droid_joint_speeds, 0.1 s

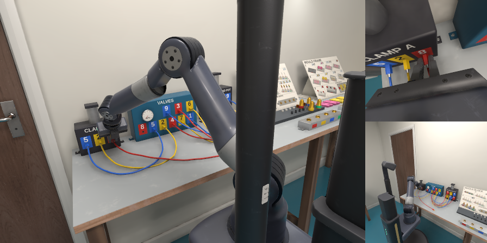R joints -33 39 74 -34 37 54, 627 274 53, 64 1 -77, 1 -100 0, 15. Torso joints 343. Base. Camera -257 366 398, 85 -42 -33, -47 -88 -7

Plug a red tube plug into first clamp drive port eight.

[0.01, 0.02, -0.04, 0.02, 0.01, -0.03, 0.72, 0.000, -0.005, 0.000, 0.01]
